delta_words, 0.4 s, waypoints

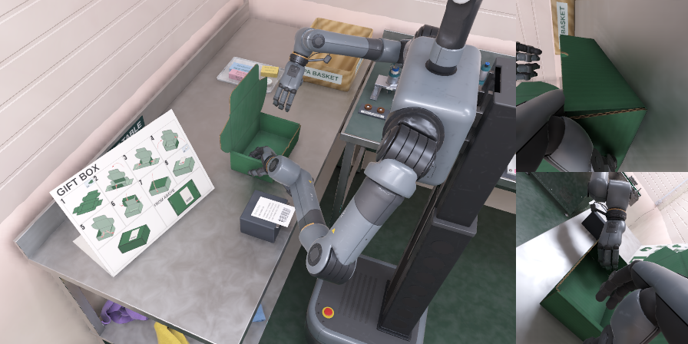R 106 956 1209, -15 99 7, -40 0 -91, 50, tips 17 14 124, 27 80 125, 6 80 125, -16 80 121. L -17 1060 987, -70 67 25, -35 -1 -94, 20, tips 17 -28 123, 25 -62 124, 6 -66 124, -14 -66 121. Base. Camera 1099, 0 74 67, 100 0 0

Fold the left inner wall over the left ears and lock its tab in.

R right 0 open 1t500500500i500500500m500500500r500500500 L up 1 near 2 tipaway 0 close 2t499499499i500502499m500499500r500500500 B500500500
